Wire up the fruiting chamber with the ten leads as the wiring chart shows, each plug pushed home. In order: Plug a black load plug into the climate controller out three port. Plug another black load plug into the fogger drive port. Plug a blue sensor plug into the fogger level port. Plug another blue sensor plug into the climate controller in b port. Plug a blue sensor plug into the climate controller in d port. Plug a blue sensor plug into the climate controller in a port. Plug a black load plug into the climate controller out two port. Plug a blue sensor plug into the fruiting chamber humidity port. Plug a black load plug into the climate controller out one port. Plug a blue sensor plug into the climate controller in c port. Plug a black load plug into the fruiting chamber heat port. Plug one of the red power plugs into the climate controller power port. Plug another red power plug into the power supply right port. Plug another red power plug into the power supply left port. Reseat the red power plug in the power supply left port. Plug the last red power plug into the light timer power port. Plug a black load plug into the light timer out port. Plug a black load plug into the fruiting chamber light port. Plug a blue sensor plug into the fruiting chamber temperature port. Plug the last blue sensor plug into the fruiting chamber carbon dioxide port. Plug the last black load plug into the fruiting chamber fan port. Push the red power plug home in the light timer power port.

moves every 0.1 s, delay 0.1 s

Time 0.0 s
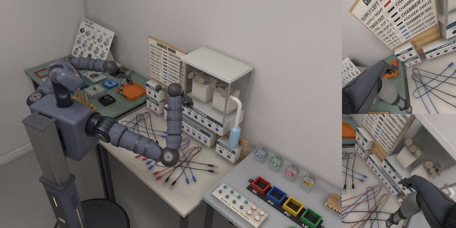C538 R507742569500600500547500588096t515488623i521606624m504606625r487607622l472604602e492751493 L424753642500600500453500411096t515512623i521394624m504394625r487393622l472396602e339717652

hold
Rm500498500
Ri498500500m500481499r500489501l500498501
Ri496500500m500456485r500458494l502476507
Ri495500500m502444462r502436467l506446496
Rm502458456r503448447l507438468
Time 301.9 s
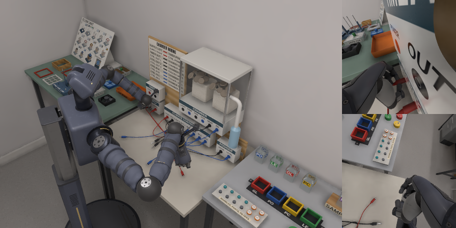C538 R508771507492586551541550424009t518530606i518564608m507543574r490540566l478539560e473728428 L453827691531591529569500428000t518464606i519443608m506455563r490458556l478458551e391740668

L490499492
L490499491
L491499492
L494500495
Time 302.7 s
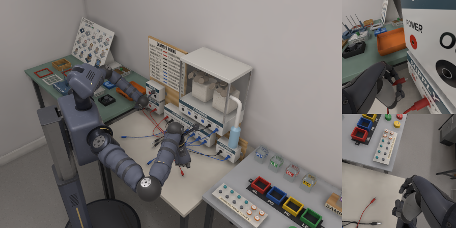C538 R508771507492585551541550424009t518530606i518564608m507543574r490540566l478539560e473728428 L448827686530591529570500428000t518464605i518443608m506455563r490458556l478458551e388740669

L497500497
hold
hold
hold
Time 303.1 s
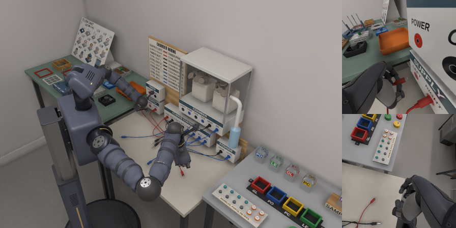C538 R508771507492585551541550424009t518530606i518564608m507543574r490540566l478539560e473728428 L447827685531591529569500428000t518464605i518443608m506455563r490458556l478458551e387739670

hold
L500500499
hold
hold
hold
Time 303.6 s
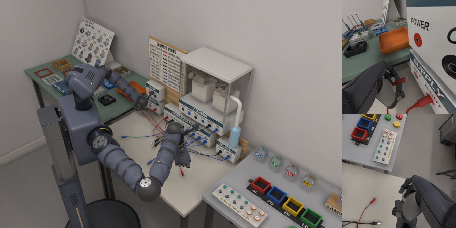C538 R508771507492585551541550424009t518530606i518564608m507543574r490540566l478539560e473728428 L447827685531591529569500428000t518464605i518443608m506455563r490458556l478458551e387740670

hold
hold
L495493497499495498500
L490485494499490496500
L486479492498487495500
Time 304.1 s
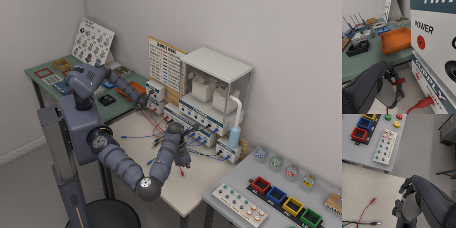C538 R508771507492585551541550424009t518530606i518564608m507543574r490540566l478539560e473728428 L445825684531590530573498432000t518464605i518443608m506455563r490458556l478458551e387739670

L485477491498485494500
L484476492498483494500
L484477494498483494500
L486477497499483493500
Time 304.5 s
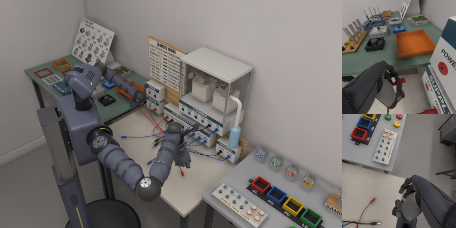C538 R508771507492585551541550424009t518530606i518564608m507543574r490540566l478539560e473728428 L439815680531588535586489450000t518464605i518443608m506455563r490458556l478458551e380736671

L486478499499484492500
L487479502499484492500
L488480504499484492500e484492501
L488482506500484492500
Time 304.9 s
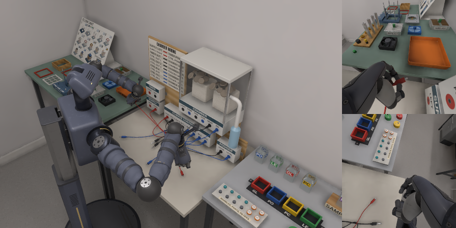C538 R508771507492585551541550424009t518530606i518564608m507543574r490540566l478539560e473728428 L433805680532585541594478473000t518464605i518443608m506455563r490458556l478458551e372734672

L489482508500484492500
L488482508501484492500
L488481509502484492500
L487481509502485492500
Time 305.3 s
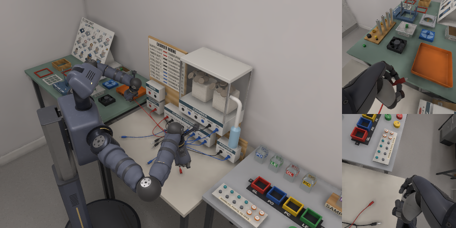C538 R508771507492585551541550424009t518530606i518564608m507543574r490540566l478539560e473728428 L429798683532581549594467493000t518464605i518443608m506455563r490458556l478458551e365731672

L487481510502485491500
L485482511503484491500
L483482512503484492500
L482482514504485492500
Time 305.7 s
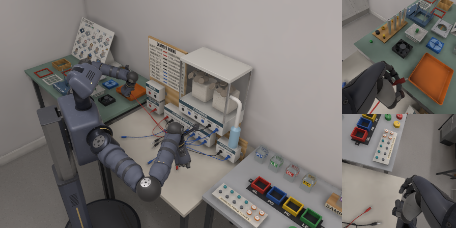C538 R508771507492585551541550424009t518530606i518564608m507543574r490540566l478539560e473728428 L422789689528575560587454516000t517464605i518443608m506455563r490458556l478458551e357731672

L480481516505485492500
L477482517505485493500
L475482518506485493500i506526479r500499500
L474483519506486493500
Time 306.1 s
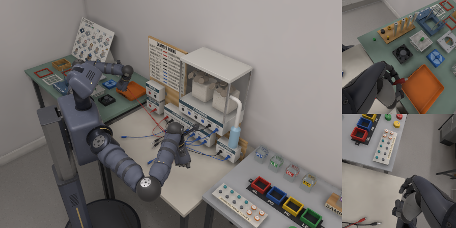C538 R508771507492585551541550424009t518530606i518564608m507543574r490540566l478539560e473728428 L412780696521567571576443531000t517464605i519443608m506455563r490458556l478458551e348731670

L475485518506487494500
L480488515505490496500
L486491511504493497500
L493495506502496498500
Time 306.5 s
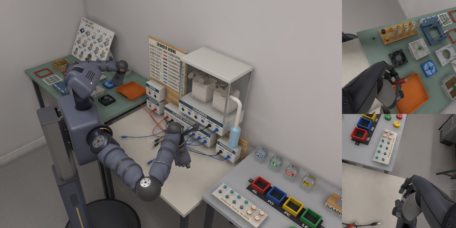C538 R508771507492585551541550424009t518530606i518564608m507543574r490540566l478539560e473728428 L403774703513560579565434539000t516464605i519443608m506455563r490457556l478458551e339732668

hold
L500500500
hold
hold
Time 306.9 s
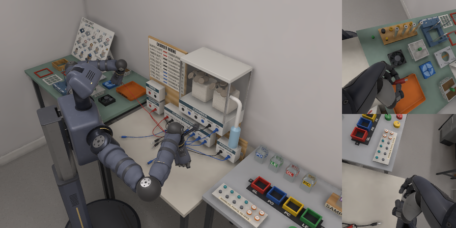C538 R508771507492585551541550424009t518530606i518564608m507543574r490540566l478539560e473728428 L401773704512558580563433539000t516464605i519443608m506455563r490457556l478458551e337733667

hold
L494497504
L488494509
L484493511
L482493512
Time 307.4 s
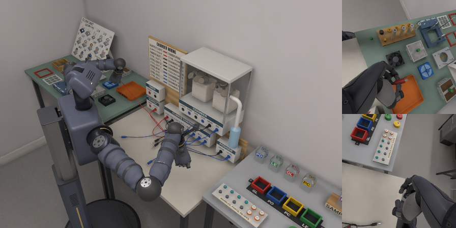C538 R508771507492585551541550424009t518530606i518564608m507543574r490540566l478539560e473728428 L398772707512559580563433539000t516464605i519443608m506455563r490457556l478458551e335733667

L482492512
L483492512
L483492512
L483492512
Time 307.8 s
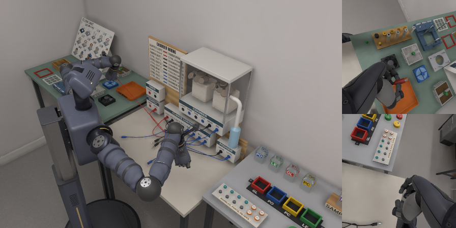C538 R508771507492585551541550424009t518530606i518564608m507543574r490540566l478539560e473728428 L391769712512559580563433539000t516464605i519443608m506455563r490457556l478458551e330734664

L485493511
L488495509
L493497505
L497499502
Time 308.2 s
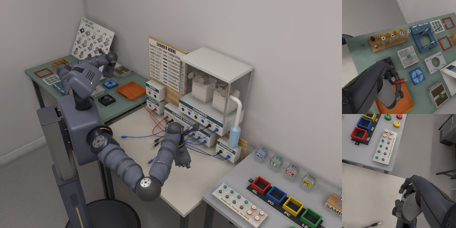C538 R508771507492585551541550424009t518530606i518564608m507543574r490540566l478539560e473728428 L385766716512559580563433539000t516464605i519443608m506455563r490457556l478458551e326735662

hold
hold
L495498504
L490496507
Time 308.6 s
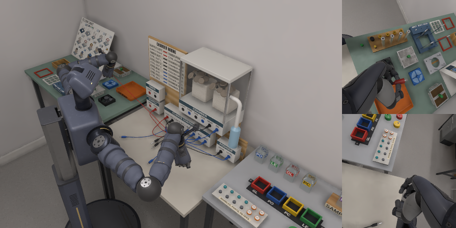C538 R508771507492585551541550424009t518530606i518564608m507543574r490540566l478539560e473728428 L385766716512558580563433539000t516464605i519443608m506455563r490457556l478458551e325736662

L488495509t506477485
L487496510e496505496
L487495511e497506496
L486495511
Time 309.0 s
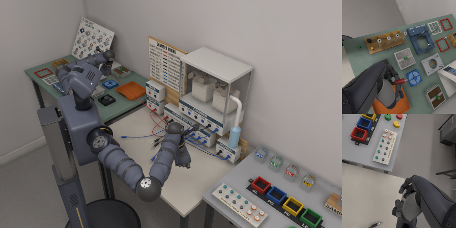C538 R508771506492585551541550424009t518530606i518564608m507543574r490540566l478539560e473728428 L380764720512559580563433539000t516464605i519443608m506455563r490457556l478458551e324737661

L487496510
L488497508
L492498506
L495499504
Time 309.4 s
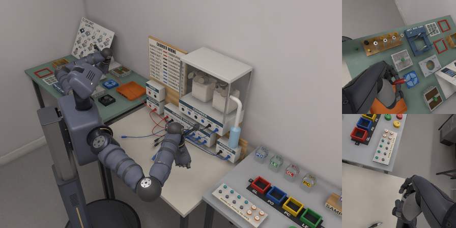C538 R508771506492585551541550424009t518530606i518564608m507543574r490540566l478539560e473728428 L376762723512559580563433539000t515464604i519443608m506455563r490457556l478458551e322738660

hold
hold
hold
hold
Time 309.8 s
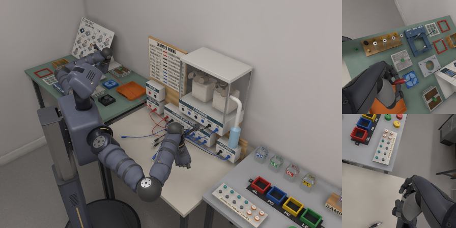C538 R509771506491585551541550424009t518530606i518564608m507543574r490540566l478539560e473728428 L376762723512558580563433539000t515464604i519443608m506455563r490457556l478458551e322738660

hold
hold
hold
hold
